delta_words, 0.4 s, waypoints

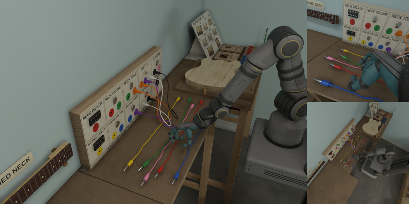R 85 713 802, -30 84 -45, -84 -1 54, 23, tips 14 15 91, 13 64 92, 5 36 62. Base. Camera 797, -1 53 84, 100 2 0

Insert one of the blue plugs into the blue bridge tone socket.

R right 1 down 44 near 54 ccw 5 close 1t500500500i500500500m500500500 B500500500
